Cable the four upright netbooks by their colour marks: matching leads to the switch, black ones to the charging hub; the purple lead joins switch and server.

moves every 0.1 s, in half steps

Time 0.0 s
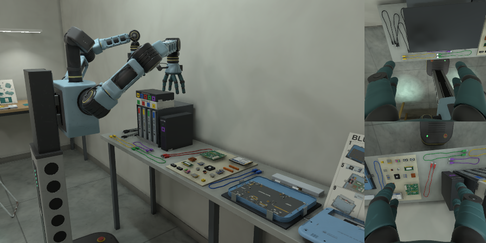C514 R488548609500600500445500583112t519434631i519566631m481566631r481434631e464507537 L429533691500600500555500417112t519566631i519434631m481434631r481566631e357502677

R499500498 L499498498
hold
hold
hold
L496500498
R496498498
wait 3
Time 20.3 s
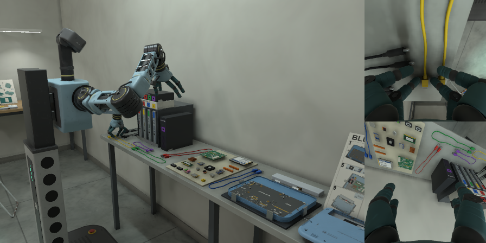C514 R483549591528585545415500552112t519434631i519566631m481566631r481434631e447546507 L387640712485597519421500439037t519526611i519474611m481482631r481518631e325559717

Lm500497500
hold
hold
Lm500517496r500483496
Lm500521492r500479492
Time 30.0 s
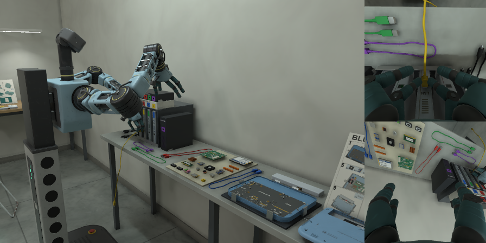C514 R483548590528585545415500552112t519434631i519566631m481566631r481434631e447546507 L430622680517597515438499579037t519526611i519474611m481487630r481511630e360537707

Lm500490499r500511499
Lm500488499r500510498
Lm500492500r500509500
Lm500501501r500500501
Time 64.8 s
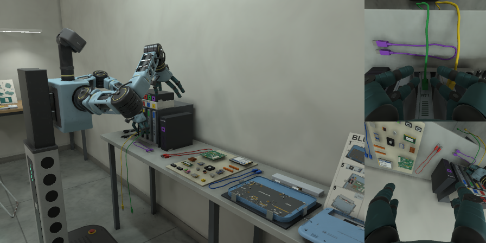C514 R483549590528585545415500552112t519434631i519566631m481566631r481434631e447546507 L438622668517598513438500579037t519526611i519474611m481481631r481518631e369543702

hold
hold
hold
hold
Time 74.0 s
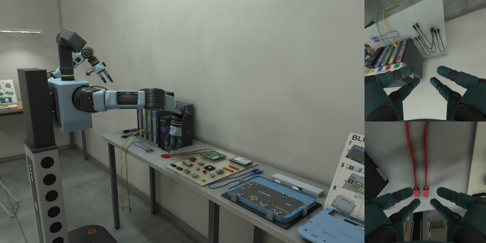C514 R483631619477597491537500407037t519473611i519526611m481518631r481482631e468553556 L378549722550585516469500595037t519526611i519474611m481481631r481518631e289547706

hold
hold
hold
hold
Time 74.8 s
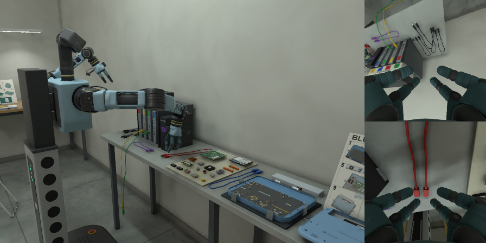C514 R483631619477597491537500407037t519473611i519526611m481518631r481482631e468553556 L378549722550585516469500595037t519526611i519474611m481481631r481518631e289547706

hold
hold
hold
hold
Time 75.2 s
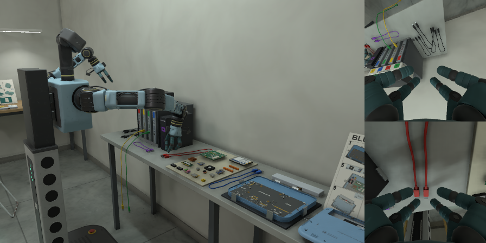C514 R483631619477597491537500407037t519473611i519526611m481518631r481482631e468553556 L378549722550585516469500595037t519526611i519474611m481481631r481518631e289547706

hold
hold
hold
hold
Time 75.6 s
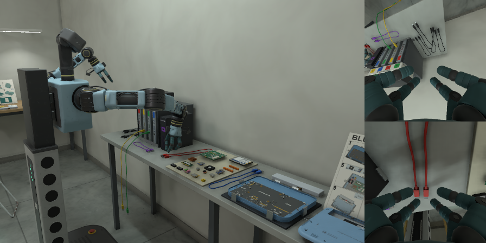C514 R483631619477597491537500407037t519473611i519526611m481518631r481482631e468553556 L378549722550585516469500595037t519526611i519474611m481481631r481518631e289547706

hold
hold
R500514493
R502528487e499506498
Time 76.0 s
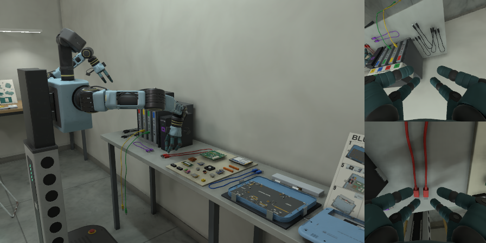C514 R483633618477597491537500407037t519473611i519526611m481518631r481482631e468553556 L378549722550585516469500595037t519526611i519474611m481481631r481518631e289547706

R502536487e499510503
R501534495e499512505
R497526502e499512510
R495518508502502499500e500510512
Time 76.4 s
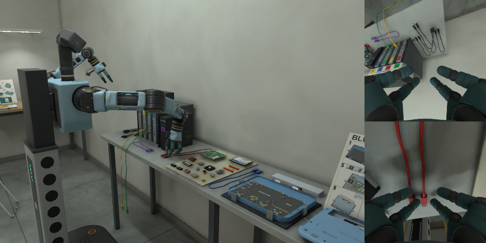C514 R483638618477597491537500407037t519473611i519526611m481518631r481482631e468555557 L378549722550585516469500595037t519526611i519474611m481481631r481518631e289547706

R497510507e500502512
R498508501e501502509
R499504498500500500500e499504503
Re500506504
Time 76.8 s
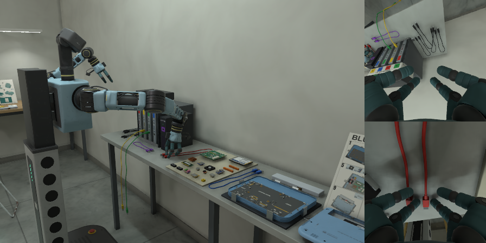C514 R483639618477597491536500407037t519473611i519526611m481518631r481482631e468555558 L378549722550585516469500595037t519526611i519474611m481481631r481518631e289547706

hold
hold
hold
Rm500492500r500508500
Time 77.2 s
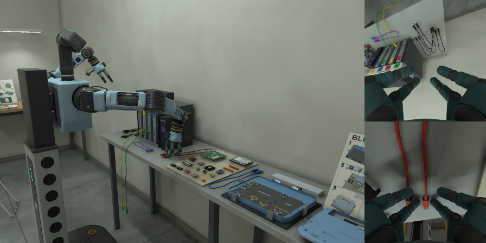C514 R483640618477597491536500407037t519473611i519526611m481518631r481482631e468555558 L378549722550585516469500595037t519526611i519474611m481481631r481518631e289547706

Rm500480492r500520492
Rm500480491r500520491
Rm500480490r500520490
Rm500480490r500520490
hold
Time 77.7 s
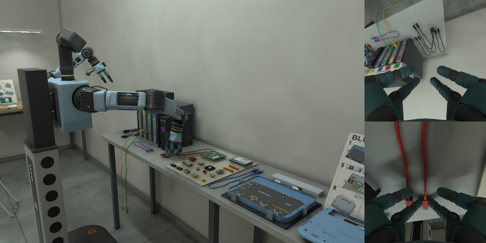C514 R483640618477597491536500407037t519473611i519526611m481512630r481488630e468555558 L378549722550585516469500595037t519526611i519474611m481481631r481518631e289547706

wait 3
R499474498
R499452498502496499500
R497440499505480497500
R493442504509460495500
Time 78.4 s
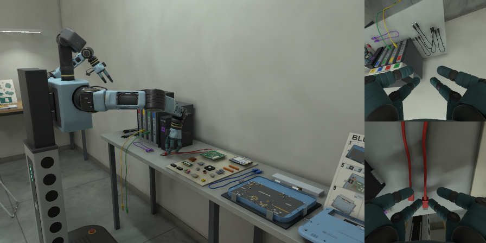C514 R483634618478597492539501408037t519473611i519526611m481512630r481488630e468553556 L378549722550585516469500595037t519526611i519474611m481481631r481518631e289547706

R489446504510442494500
R488446507512432493500e498470489
R485444507514428492500
R484440505514426489500
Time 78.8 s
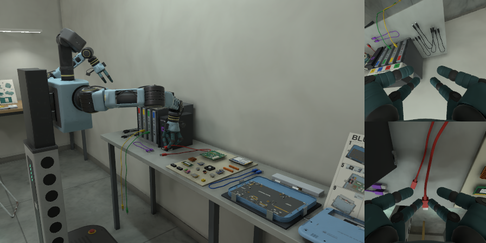C514 R481625620486599492570504428037t519473611i519526611m481512630r481488630e468548554 L378549722550585516469500595037t519526611i519474611m481481631r481518631e289547706

R483436506514426489500
R481434504513426487500
R480432502513426487500
R481430500512426486500
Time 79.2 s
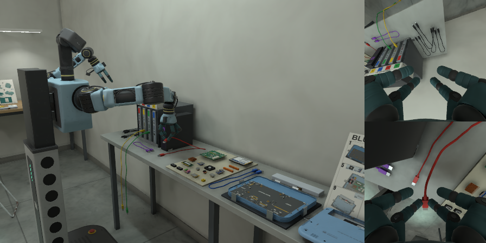C514 R479615621495600495591503460037t519473611i519526611m481512630r481488630e467544549 L378549722550585516469500595037t519526611i519474611m481481631r481518631e289547706

R481426500511426484500e491470470
R480424498511426484500
R479422496510426482500
R481418495510428482500
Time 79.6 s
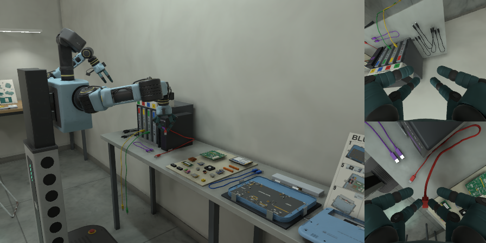C514 R476601621506600504599493508037t519473611i519526611m481512630r481488630e466540543 L378549722550585516469500595037t519526611i519474611m481481631r481518631e289547706

R480416493509428480500
R481412492508428479500
R480406491509428476500
R482402490509428476500
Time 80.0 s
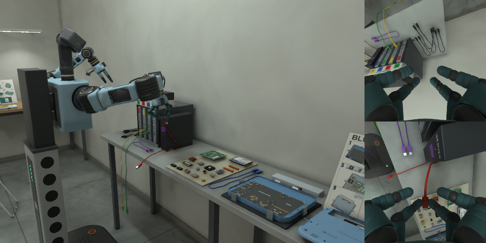C514 R473586620515598514586480547037t519473611i519526611m481512630r481488630e463537536 L378549722550585516469500595037t519526611i519474611m481481631r481518631e289547706

R482396490508428474500e482478466
R482390490507430473500
R484382489506430471500
R482374490505430469500
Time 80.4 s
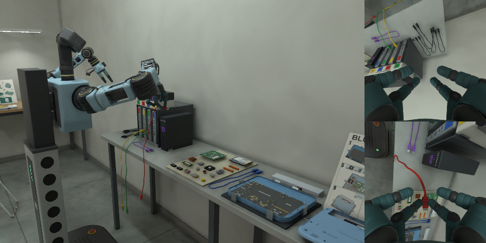C514 R470568619522594526556466576037t519473611i519526611m481512630r481488630e460534530 L378549722550585516469500595037t519526611i519474611m481481631r481518631e289547706

R484362489502432468500
R484352489501434467500e485462498
R485344490499438468500e485454507
R485340490498444469500e485448518
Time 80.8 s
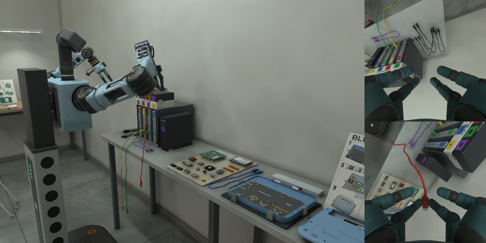C514 R468544618527589537516458589037t519473611i519526611m481512630r481488630e458528529 L378549722550585516469500595037t519526611i519474611m481481631r481518631e289547706

R485338490496450470500e485442530
R486338492495456473500e484436540
R485338495495462475500e479430550
R483340494491466477500e472424559
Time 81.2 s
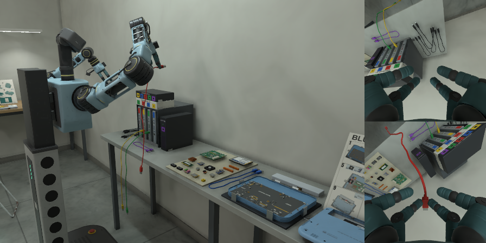C514 R466516617530585543484460590037t519473611i519526611m481512630r481488630e455518535 L378549722550585516469500595037t519526611i519474611m481481631r481518631e289547706

R468344498490470480500e456414563
R448354503490474483500e441408561
R411384511488478484500e433416556
R379420519489482486500e437430550
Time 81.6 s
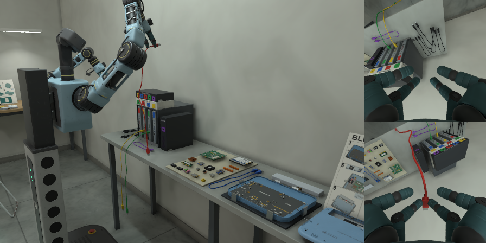C514 R458492617531585543465468588037t519473611i519526611m481512630r481488630e447504545 L378549722550585516469500595037t519526611i519474611m481481631r481518631e289547706

R359466529488484488500e447448544
R354506536488484491500e459464536
R367550542487486494500e476480531
R386586547486486497500e491492528
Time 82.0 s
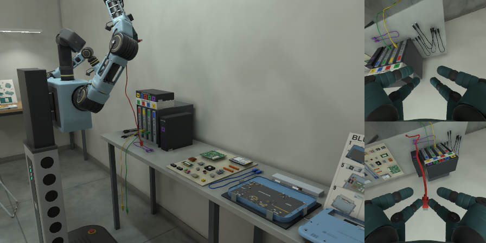C514 R434490623533586540455478586037t519473611i519526611m481512630r481488630e439496551 L378549722550585516469500595037t519526611i519474611m481481631r481518631e289547706

R412616552487488498500e508504528
R432634554486488499500e517512532
R447642555485490502500e521514539
R451646555486490504500e519516547
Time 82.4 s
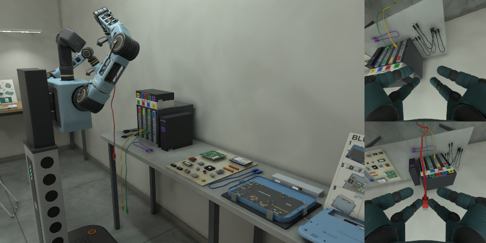C514 R421510632533588535449486585037t519473611i519526611m481512630r481488630e440497556 L378549722550585516469500595037t519526611i519474611m481481631r481518631e289547706

R451646555486490504500e516516554
R451648555487492505500e512516563
R451648555487492505500e508518572
R451648555487492505500e509526585
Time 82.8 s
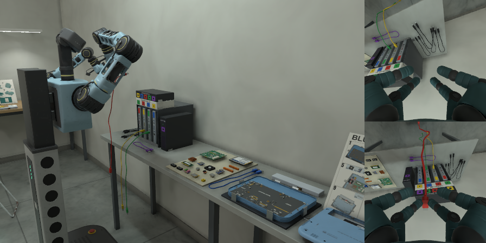C514 R413534642530591529445492583037t519473611i519526611m481512630r481488630e442499566 L378549722550585516469500595037t519526611i519474611m481481631r481518631e289547706

R451648555488492507500e504532593
R451648555488494507500e496536595
R451646555491496508500e489538595
R451646555491496508500e481542597
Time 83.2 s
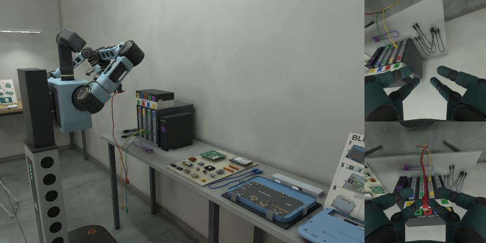C514 R406556651527594523442496581037t519473611i519526611m481512630r481488630e441504582 L378549722550585516469500595037t519526611i519474611m481481631r481518631e289547706

R451646555492496507500e476546596
R453648554492496507500e471554596
R457648556494496506500e468562594
R465648558494496506500e466568588
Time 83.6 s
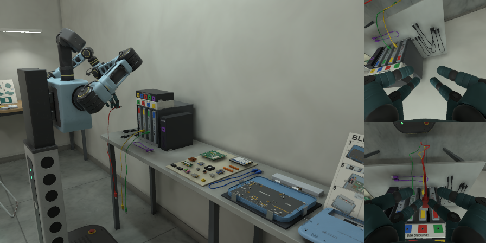C514 R397583662523596518440500580037t519473611i519526611m481512630r481488630e436512598 L378549722550585516469500595037t519526611i519474611m481481631r481518631e289547706

R491644563496496505500e474576576
R521636569498498504500e484582563
R556622574498498504500e498582548
R575606571
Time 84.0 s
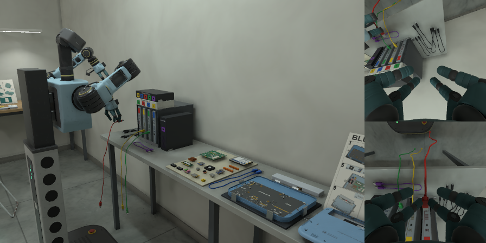C514 R399606674520597514439501579037t519473611i519526611m481512630r481488630e433525610 L378549722550585516469500595037t519526611i519474611m481481631r481518631e289547707

R562572549
R538538524
hold
hold
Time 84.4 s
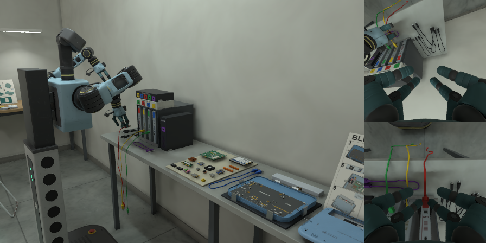C514 R406615680520597514438501579037t519473611i519526611m481512630r481488630e434532612 L378549722550585516469500595037t519526611i519474611m481481631r481518631e289546706

hold
hold
hold
hold
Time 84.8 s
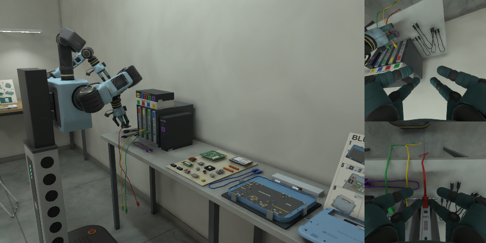C514 R407615680520597515439501579037t519473611i519526611m481512630r481488630e434532612 L378549722550585516469500595037t519526611i519474611m481481631r481518631e289546706

hold
R501500497
hold
hold
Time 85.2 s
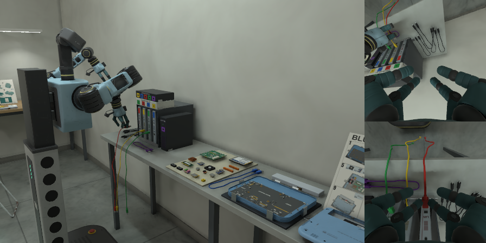C514 R407615680520597515439501579037t519473611i519526611m481512630r481488630e434532612 L378549722550585516469500595037t519526611i519474611m481481631r481518631e289546706

R523516514
R545532532
R557540541
R556534539
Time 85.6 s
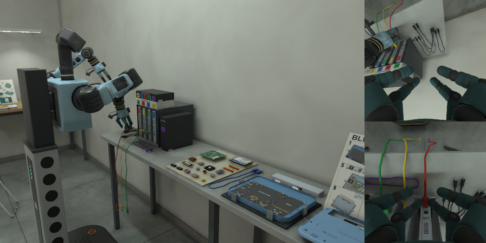C514 R412619685520597514439501579037t519473611i519526611m481512630r481488630e434537614 L378549722550585516469500595037t519526611i519474611m481481631r481518631e289546706

R539520526
R519508512
hold
hold
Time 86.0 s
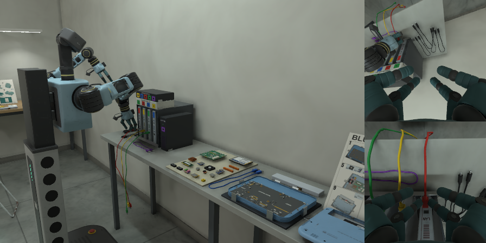C514 R417622688520597514439501579037t519473611i519526611m481512630r481488630e434540614 L378549722550585516469500595037t519526611i519474611m481481631r481518631e289546706

hold
hold
hold
hold
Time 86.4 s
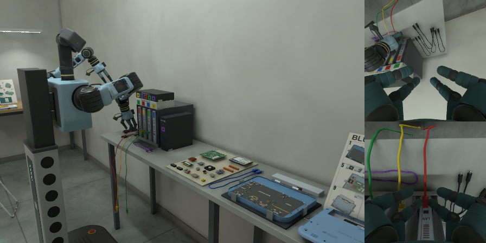C514 R417622688520597515439501579037t519473611i519526611m481512630r481488630e434540614 L378549722550585516469500595037t519526611i519474611m481481631r481518631e289546706

hold
hold
hold
R504498502499500503500
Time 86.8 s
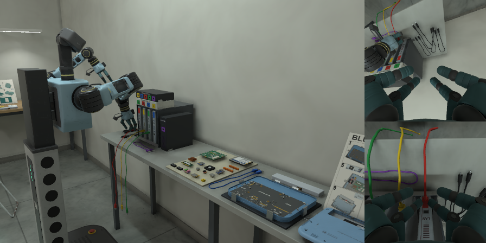C514 R417622688520597515439501579037t519473611i519526611m481512630r481488630e434540614 L378549722550585516469500595037t519526611i519474611m481481631r481518631e289546706

R510498508499498505500
R513498511
R515498510
R514498508
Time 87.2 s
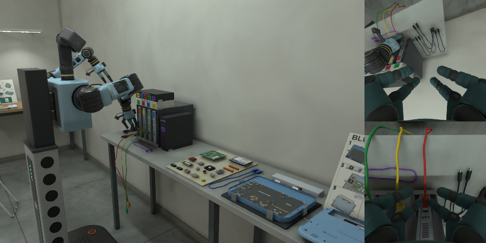C514 R419622690517598514438500578037t519473611i519526611m481512630r481488630e435542615 L378549722550585516469500595037t519526611i519474611m481481631r481518631e289546706

R514498508500500500500
R512498509
R514498508
hold
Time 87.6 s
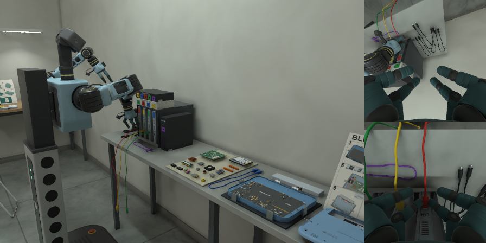C514 R421622692517598514438500578037t519473611i519526611m481512630r481488630e434543615 L378548721550585516469500595037t519526611i519474611m481481631r481518631e289546706

hold
hold
hold
hold
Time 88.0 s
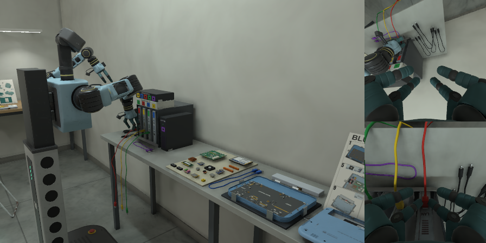C514 R421622692517598514438500578037t519473611i519526611m481512630r481488630e434544615 L378549722550585516469500595037t519526611i519474611m481481631r481518631e289546706

Rm500488495r500512495
Rm500508500r500492500
Rm500512499r500488499
hold
